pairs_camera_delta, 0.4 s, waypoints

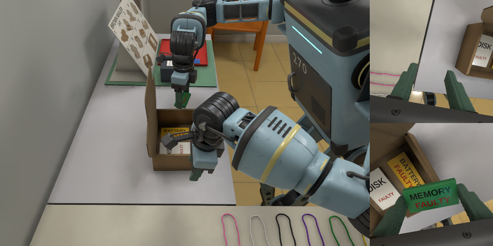R -7 -89 985, -1 73 68, 27 -65 71, 77. L 23 111 698, -18 61 77, -2 -79 62, 44. Base. Camera 733, 1 -74 -67

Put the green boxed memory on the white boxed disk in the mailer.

R: position x=-21 y=+81 z=-77 rotation rx=-0.2 ry=-10.0 rz=-8.5 grip=-2 | L: position x=+0 y=+0 z=+0 | base forward=+0 left=+0 turn_left=+0.0
